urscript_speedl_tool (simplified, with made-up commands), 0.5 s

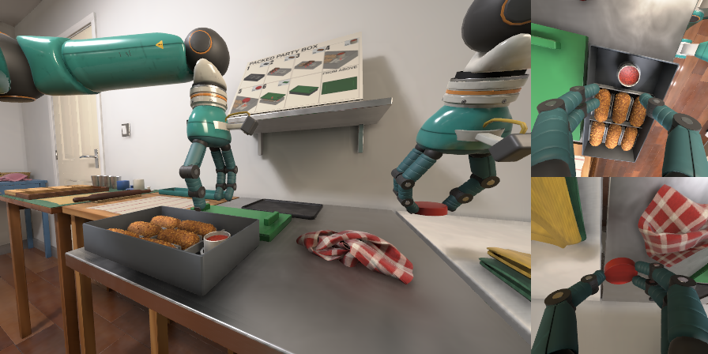R 267 59 282, 9 90 42, -98 0 21, 38, tips 0 -28 145, 12 29 146, -12 26 147. L -92 54 307, 2 100 0, -27 1 -96, 56, tips 0 37 146, 12 -36 146, -12 -36 147. Base. Head 24 4. Camera 157, 0 7 100, 100 0 0

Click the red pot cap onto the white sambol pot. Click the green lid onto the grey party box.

right: speedl(in_tool([0.029, 0.153, -0.019, -0.40, 0.05, -0.75]), a=5)
right: rq_move(209)
right: set_thumb([0.000, 0.000, 0.000])
right: set_index([0.000, 0.000, 0.000])
right: set_middle([0.000, 0.000, 0.000])
left: speedl(in_tool([-0.096, -0.110, -0.010, 0.10, 0.11, -1.01]), a=5)
left: rq_move(142)
left: set_thumb([0.000, 0.000, 0.000])
left: set_index([0.000, 0.000, 0.000])
left: set_middle([0.000, 0.000, 0.000])
set_base([0.000, 0.000, 0.000])
set_head([0.00, 0.00])
